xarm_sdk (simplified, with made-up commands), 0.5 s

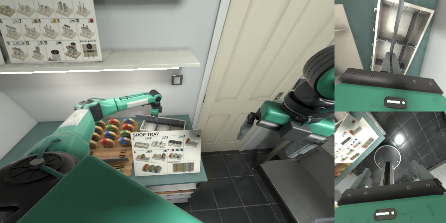R 403 -131 525, 0 0 -100, 0 -100 0, 110. L 648 383 159, 0 1 -100, 96 29 0, 3. Base. Head 26 43. Camera 131 38 807, 65 32 -68, 44 -90 0
right.set_servo_cartesian([403.2, -131.3, 524.5, 179.9, 0.1, 0.0])
right.set_gripper_position(850)
left.set_servo_cartesian([647.6, 383.3, 158.7, -179.9, -0.3, 106.8])
left.set_gripper_position(23)
base.move(0.0, 0.0, 0.0)
head.move(26.1, 43.0)

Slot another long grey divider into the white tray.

right.set_servo_cartesian([403.3, -132.3, 524.4, 180.0, 0.1, 0.0])
left.set_servo_cartesian([682.3, 343.4, 118.3, -180.3, -0.4, 105.3])
left.set_gripper_position(2)
head.move(26.0, 42.9)
